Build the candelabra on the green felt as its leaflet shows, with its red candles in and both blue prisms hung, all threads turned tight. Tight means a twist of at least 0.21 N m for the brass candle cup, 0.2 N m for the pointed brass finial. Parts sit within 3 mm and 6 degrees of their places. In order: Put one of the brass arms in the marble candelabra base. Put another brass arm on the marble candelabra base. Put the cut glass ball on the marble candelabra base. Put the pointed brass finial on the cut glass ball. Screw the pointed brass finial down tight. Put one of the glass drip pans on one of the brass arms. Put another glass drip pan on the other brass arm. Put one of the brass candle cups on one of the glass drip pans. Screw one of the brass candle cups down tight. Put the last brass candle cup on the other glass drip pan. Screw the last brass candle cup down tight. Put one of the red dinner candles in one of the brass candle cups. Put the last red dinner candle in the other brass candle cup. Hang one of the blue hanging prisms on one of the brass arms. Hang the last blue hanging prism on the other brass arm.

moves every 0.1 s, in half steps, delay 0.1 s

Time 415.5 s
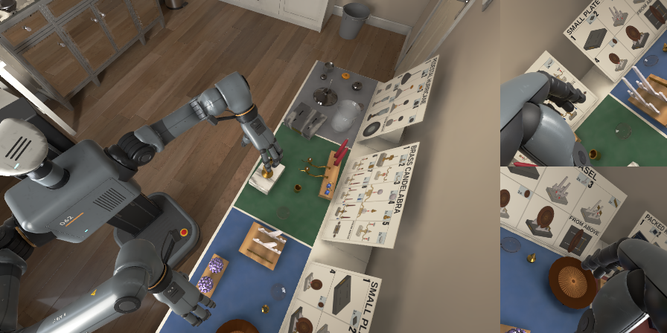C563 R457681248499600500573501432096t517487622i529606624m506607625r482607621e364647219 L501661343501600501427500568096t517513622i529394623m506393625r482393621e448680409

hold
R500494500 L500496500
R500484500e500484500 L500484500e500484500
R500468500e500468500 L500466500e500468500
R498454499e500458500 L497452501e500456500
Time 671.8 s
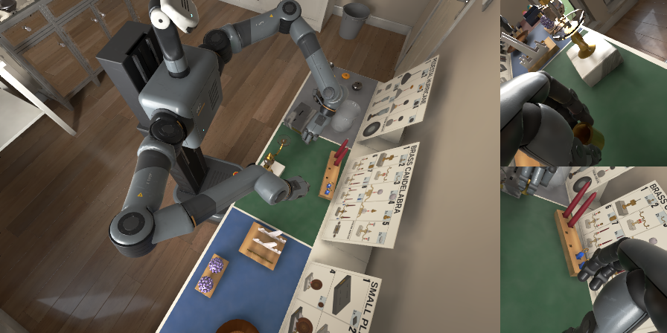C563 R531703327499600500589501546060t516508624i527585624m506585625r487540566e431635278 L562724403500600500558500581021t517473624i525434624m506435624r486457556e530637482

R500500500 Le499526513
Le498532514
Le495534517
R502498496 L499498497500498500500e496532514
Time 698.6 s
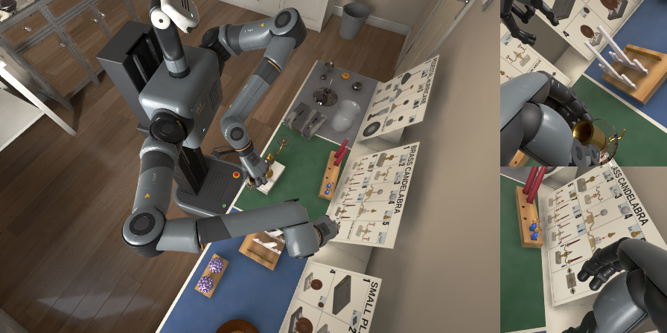C563 R546694291499600500589501546060t516508624i527585624m506585625r487540566e437636278 L499700341498600504435496576021t517471623i525432624m506435624r487460564e524615428

L498500499502598505500r500500497
L497502501505596504500r500500497e493472525
L500502500503582503500e480458502
L500500500501566503500r500499497
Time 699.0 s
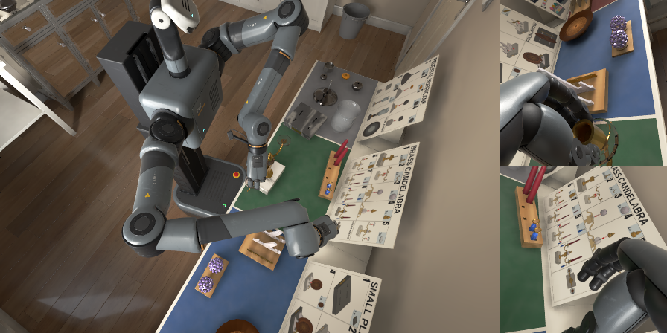C563 R546693291499600500589501546060t516508624i527585624m506585625r487540566e437636278 L499700341499600506501494600021t517471623i525432625m506436624r487460560e527613439

L498500499501560503500e519536502
L498500499503566503500e552606511
L498498499502576505500t501489497m500504499r500499499e556650507
L500498500502584505500e534642482
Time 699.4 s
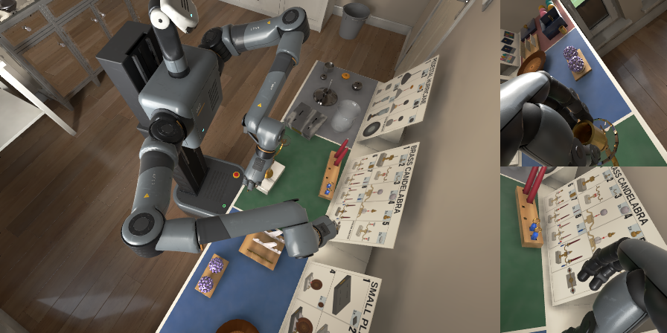C563 R546694291499600500589501546060t516508624i527585624m506585625r487540566e437636278 L499700340500600506548494588021t517472624i525433625m506436624r487459557e531620439

L500500500503592503500
L498500499503598503500
L498500499503602503500
L500500500503592503500e471526420
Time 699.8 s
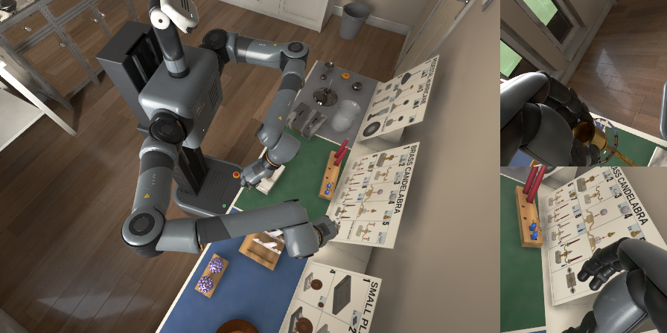C563 R546694290499600500589501546060t516508624i527585624m506585625r487540566e437636278 L499701340502600506593496537021t517471623i525432625m506436624r487458557e534644431

L500500500502556501500
L499500502
hold
hold
